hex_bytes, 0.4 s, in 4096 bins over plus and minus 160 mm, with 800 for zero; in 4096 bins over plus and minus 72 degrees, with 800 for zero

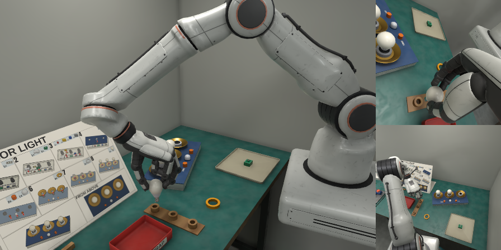R -103 481 726, 0 100 0, 94 0 35, 34, tips 21 36 176, 33 92 178, 9 92 177, -14 61 79, -31 59 72. Base. Camera 594, 0 37 93, 100 1 0

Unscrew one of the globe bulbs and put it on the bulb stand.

8737D394E81D810801DA7800800800800800800800800800800800800800800800800800800
